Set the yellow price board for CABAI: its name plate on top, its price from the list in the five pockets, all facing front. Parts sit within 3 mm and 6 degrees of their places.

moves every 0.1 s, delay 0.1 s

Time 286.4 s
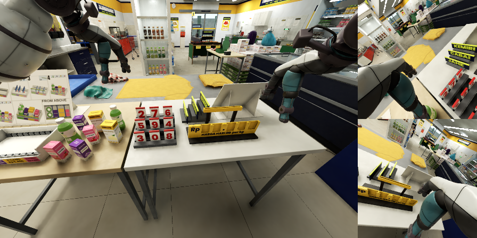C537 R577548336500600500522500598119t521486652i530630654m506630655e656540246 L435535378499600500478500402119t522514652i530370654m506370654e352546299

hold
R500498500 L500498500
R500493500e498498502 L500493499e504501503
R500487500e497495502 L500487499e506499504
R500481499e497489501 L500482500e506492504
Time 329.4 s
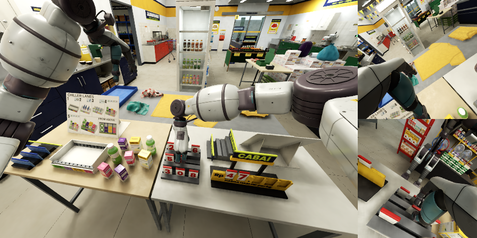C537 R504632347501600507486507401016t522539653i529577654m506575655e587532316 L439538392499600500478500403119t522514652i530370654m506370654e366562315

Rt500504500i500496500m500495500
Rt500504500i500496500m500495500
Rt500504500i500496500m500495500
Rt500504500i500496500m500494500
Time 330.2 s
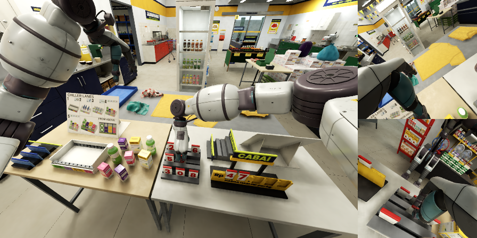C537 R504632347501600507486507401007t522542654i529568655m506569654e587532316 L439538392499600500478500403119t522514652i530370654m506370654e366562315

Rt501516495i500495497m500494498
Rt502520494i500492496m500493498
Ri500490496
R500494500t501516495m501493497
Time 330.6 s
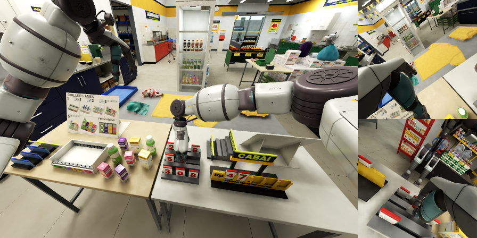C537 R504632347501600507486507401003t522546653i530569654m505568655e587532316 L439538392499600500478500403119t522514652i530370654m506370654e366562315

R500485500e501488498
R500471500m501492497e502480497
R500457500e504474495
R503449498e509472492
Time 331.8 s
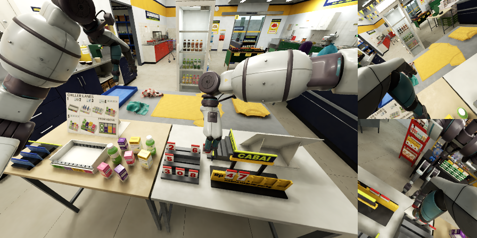C537 R538599335501600508486508401003t522545653i530569654m506568655e620511293 L439538392499600500478500403119t522514652i530370654m506370654e366562315

R558499479500500499500e542500462
R558503478e540503461
R559501480e538503459
R559501480e535504457
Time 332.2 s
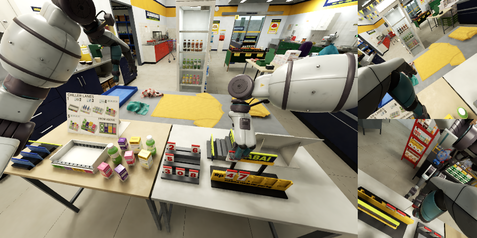C537 R563599326501600508486508401003t522545653i530569654m506568655e638511275 L439538392500600501478500403119t522514652i530370654m506370654e366562315

R558502479e533505456
R554507482500500499500e528508460
R549515487m501492496e522512468
R537526494e514514482
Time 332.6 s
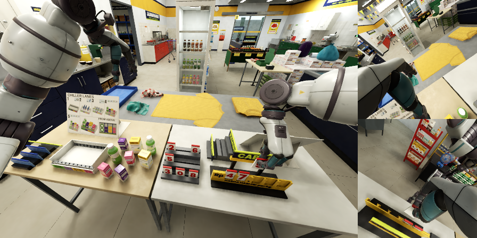C537 R587602318500600509486509401003t522545653i530569654m506568655e651515258 L439538392499600501478500403119t522514652i530370654m506370654e366562316

R523532502e505513496
R512532507
R504524507
R501515504
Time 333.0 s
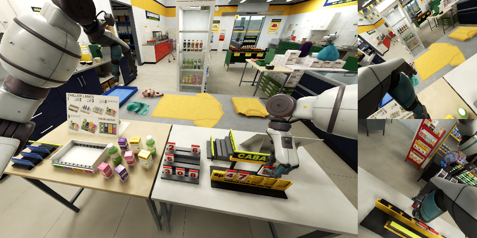C537 R593614319501600508486508401002t522545653i530569654m507568655e652521258 L439539392499600500478500403119t522514652i530370654m506370654e366562315

R500507502
hold
hold
hold
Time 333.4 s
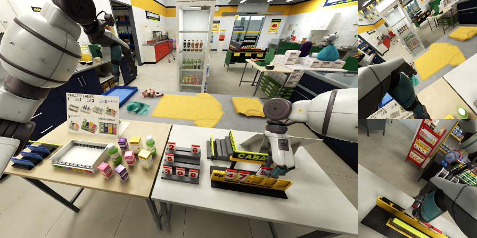C537 R593616320501600508486508401002t522545653i530569654m507568655e651522259 L439538392499600500478500403119t522514652i530370654m506370654e366562316

R500501500
hold
hold
R499501498502496501500
R497504497503493502500
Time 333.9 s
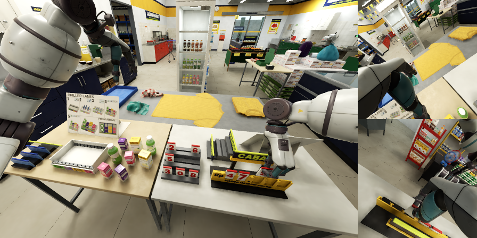C537 R593616320501600509487509401002t522545653i530569654m507568655e652522258 L439538392499600500478500403119t522514652i530370654m506370654e366562315

R497505498503495502500t501516495i499491497m500491495
R499505500501499501500
R500506500
R500508500
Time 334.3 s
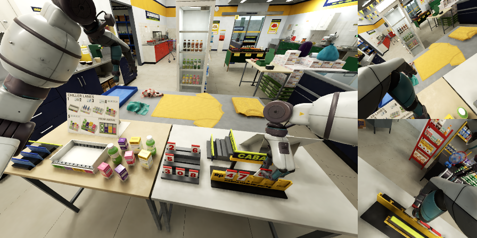C537 R592619320498599512492511401002t522545653i529570655m506567654e652523258 L439538392499600500478500403119t522514652i530370654m506370654e366562316

R500508500
R500507500
hold
hold
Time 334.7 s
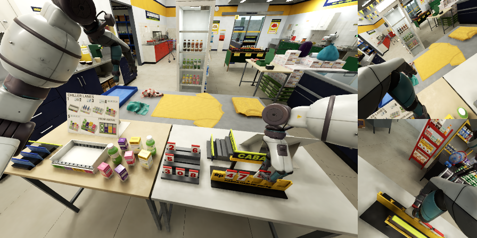C537 R592622319498599511492511401002t522545653i529569654m506567654e652524258 L439538392499600500478500403119t522514652i530370654m506370654e366562315

hold
R500503501
R501507502
R501511502502500500500e499501502
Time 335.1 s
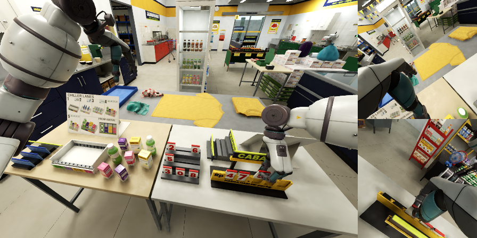C537 R593623320498599512492511401002t522545653i529569654m506567654e652525259 L439538392499600500478500403119t522514652i530370654m506370654e366562315

R500515502505500499500
R500516501505500499500
R500516500504500500500
R500513500503501500500
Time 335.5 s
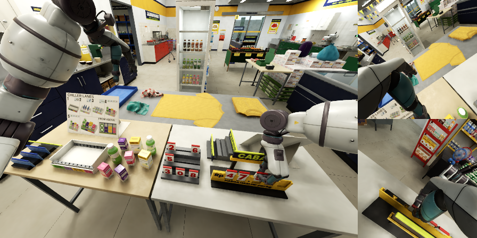C537 R593629321499599517492517402003t522545653i529569654m506567654e652527258 L439538392499600500478500403119t522514652i530370654m506370654e366562315

R500508500
R500503501501500500500
hold
hold
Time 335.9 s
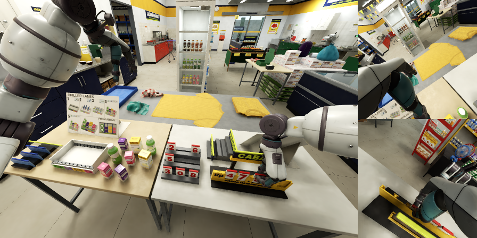C537 R593631321500598519492519402002t522545653i529568654m506567654e653527258 L439538392499600500478500403119t522514652i530370654m506370654e366562316

hold
R501502500t500508498i500496499m500496499
R501501499t501500500i500499500m500499500
Rt500499500i500501500m500501500
R500500499
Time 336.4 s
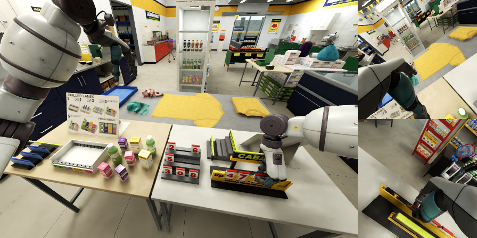C537 R593631320499598519492519402005t522543654i529569654m506567654e653527258 L439538392499600500478500403119t522514652i530370654m506370654e366562315

R500497498t500500499i500502500m500502500
R500494498
R500490497t500496500i500505500m500505500
R500486497t500493500i500508500m500510500
